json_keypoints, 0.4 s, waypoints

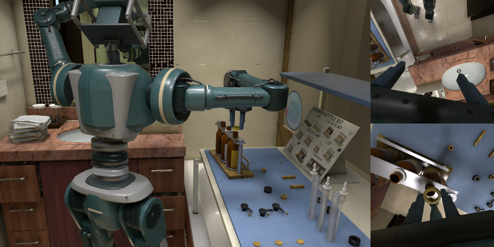R 437 -316 1079, 0 0 -100, -28 -96 0, 35. L 347 231 1414, 0 0 -100, 0 100 0, 110. Base. Camera -816 -667 1462, 87 41 -28, 43 -90 0
{"right": {"points": [437.2, -315.3, 1198.6, 444.6, -289.0, 1078.6, 429.4, -342.0, 1078.7]}, "left": {"points": [346.6, 231.3, 1533.9, 346.6, 296.3, 1413.9, 346.8, 166.3, 1413.9]}, "base": [0.0, 0.0, 0.000]}

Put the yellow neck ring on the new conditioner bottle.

{"right": {"points": [437.1, -311.1, 1196.6, 444.0, -286.4, 1076.6, 430.2, -335.7, 1076.6]}, "left": {"points": [346.5, 230.9, 1533.7, 346.5, 295.9, 1413.7, 346.7, 165.9, 1413.7]}, "base": [0.6, 0.4, 0.000]}
